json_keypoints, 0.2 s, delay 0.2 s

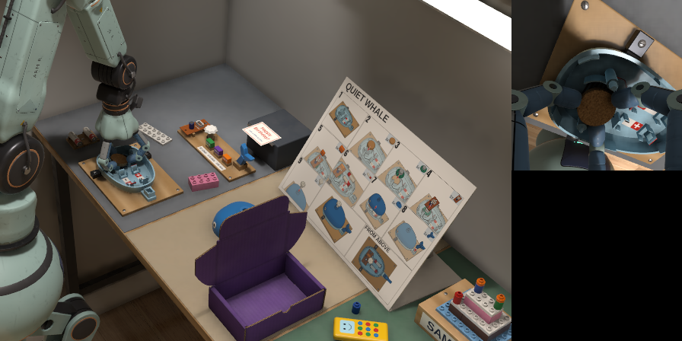R 259 110 23, 0 0 -100, 1 -100 0, 34, tips 0 -26 132, 22 13 132, -21 12 131. Base. Camera -413 -1255 1204, 49 62 -62, 81 -58 6
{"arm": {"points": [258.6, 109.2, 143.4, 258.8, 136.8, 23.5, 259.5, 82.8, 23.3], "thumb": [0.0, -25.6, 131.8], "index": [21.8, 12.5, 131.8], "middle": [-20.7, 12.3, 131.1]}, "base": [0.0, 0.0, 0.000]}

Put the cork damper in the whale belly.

{"arm": {"points": [264.3, 114.4, 147.3, 264.1, 133.8, 27.3, 264.6, 94.7, 27.4], "thumb": [0.0, -21.9, 130.8], "index": [16.7, 8.5, 129.2], "middle": [-17.1, 9.9, 129.3]}, "base": [0.1, 0.0, 0.000]}
